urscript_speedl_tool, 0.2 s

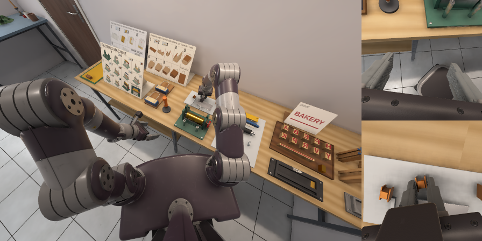R 176 712 631, 6 95 31, 98 0 -19, 20. L -166 610 296, 44 79 43, 71 -1 -70, 94. Base. Camera 741, 0 86 51, 100 0 0

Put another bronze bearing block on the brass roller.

speedl(in_tool([0.000, 0.003, 0.000, 0.00, 0.00, 0.00]), a=5) # right
rq_move(255) # right
speedl(in_tool([0.000, 0.000, 0.000, 0.00, 0.00, 0.00]), a=5) # left
rq_move(0) # left
set_base([0.000, 0.000, 0.00])
